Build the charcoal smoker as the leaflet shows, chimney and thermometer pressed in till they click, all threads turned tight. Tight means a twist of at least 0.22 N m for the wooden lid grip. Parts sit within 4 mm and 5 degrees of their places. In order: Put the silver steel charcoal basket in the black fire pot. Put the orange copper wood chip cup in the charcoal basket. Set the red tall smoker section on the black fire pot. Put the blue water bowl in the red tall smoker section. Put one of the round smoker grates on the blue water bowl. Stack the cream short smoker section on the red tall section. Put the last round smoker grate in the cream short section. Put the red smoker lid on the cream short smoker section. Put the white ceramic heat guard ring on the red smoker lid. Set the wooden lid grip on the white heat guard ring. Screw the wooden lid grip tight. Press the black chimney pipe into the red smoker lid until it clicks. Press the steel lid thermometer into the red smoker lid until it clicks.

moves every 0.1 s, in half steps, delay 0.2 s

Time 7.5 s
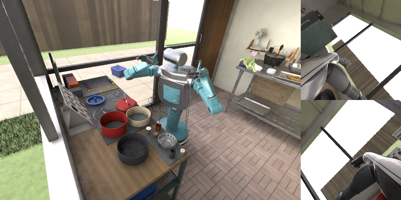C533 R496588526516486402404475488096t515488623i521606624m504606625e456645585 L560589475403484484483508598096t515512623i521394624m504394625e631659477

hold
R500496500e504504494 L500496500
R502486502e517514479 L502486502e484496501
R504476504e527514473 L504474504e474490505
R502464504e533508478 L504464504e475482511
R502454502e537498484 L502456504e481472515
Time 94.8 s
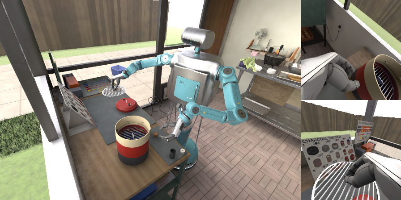C533 R434643508475584452411500546000t515539624i520553625m504552625e478624589 L524653402417551524495451587028t515474624i521432626m505432625e633633420

R535462400500470500500
R537464400500470502500
R539466398498472502500e494496416
R541468398498472500500e498492418
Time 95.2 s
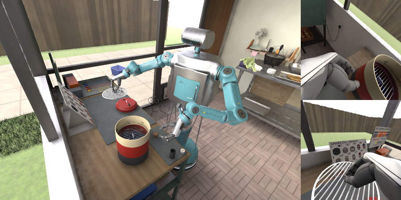C533 R442635486487584448403500526000t515539624i520553625m504552625e475629569 L524653402417551524495451587028t515474624i521432626m505432625e633633420

R543472400498470500500e502490420
R545476400498470500500e506490422
R547480400498470500500e512488423
R549482398498470500500i500492496m501493496e516486423
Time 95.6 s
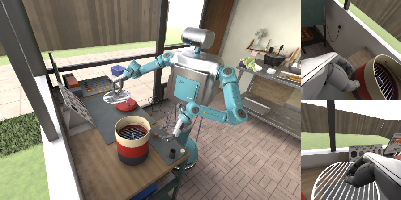C533 R451629464497584446400500505000t515539624i520553625m504552625e475627551 L524653402417551524495451587028t515474624i521432626m505432625e633633420

R551488401500472500500
R553498403500472500500
R553508405498472500500
R548522416498474500500
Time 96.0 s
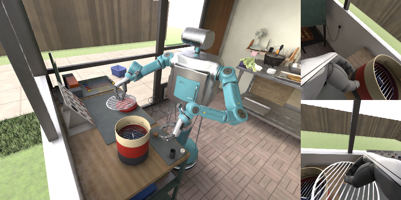C533 R461625443509584447401500483000t516539624i520553624m505552625e478625535 L524653402417551524495451587028t515474624i521432626m505432625e633633420

R542534432498476500500
R528542453498480500500
R515546475498484500500
R505532490
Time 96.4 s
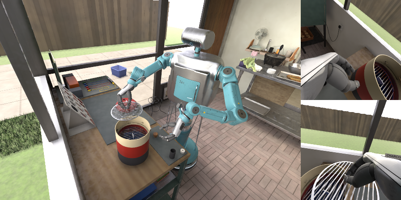C533 R471628426518584449406500466000t516539624i520553624m505552625e484624523 L524653402417551524495451587028t515474624i521432626m505432625e633633420

R502514498
hold
hold
Rt500516493i500492497m500492495
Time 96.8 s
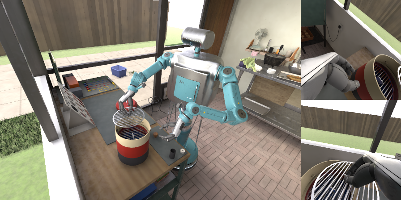C533 R474636421523584450409500458000t516539624i520553624m505552625e485627523 L524653402417551524495451587028t515474624i521432626m505432625e633633420

R502498492500498500500
R516498471502492506500
R527500449501488510500
R533502440501488510500
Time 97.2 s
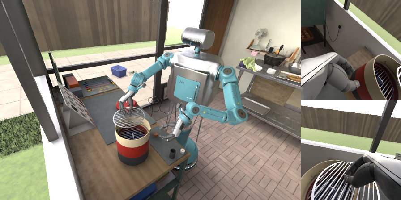C533 R474636421523584450409500457000t516539624i521553625m505552625e486627522 L524653402417551524495451587028t515474624i521432626m505432625e633633420

R529504443502492508500
R520512461500496504500
R511516481
R504520494
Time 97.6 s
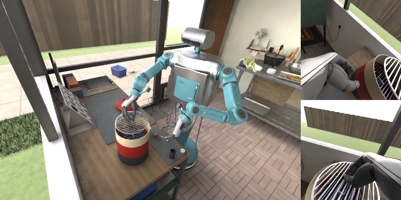C533 R480637409521586454413495450000t516539623i521553625m505552625e491624513 L524653402417551524495451587028t515474624i521432626m505432625e633633420

R500522498
R500526500
R500528500
R500532502
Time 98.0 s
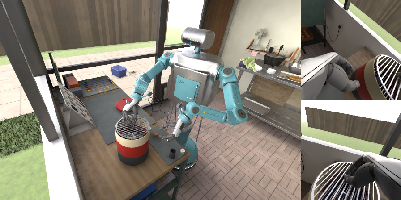C533 R482641406521586453414494450000t516539623i521553625m505552625e493625511 L524653402417551524495451587028t515474624i521432626m505432625e633633420

R500532502
R500526500
R500516500
R500506500
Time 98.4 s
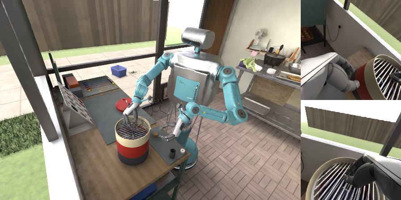C533 R482648406521586453414494450000t516539623i521553625m505552625e494628513 L524653402417550524495451587028t515474624i521432626m505432625e633633420

Ri499493498m500492496
hold
hold
R500500500500504500500t500514495i500494497m500493496 L501494514t500502500i500499500m500498501
R500500500500508500500t500506498i500497499m500497499 L502488530500502500500t500507500i500493500m500492501
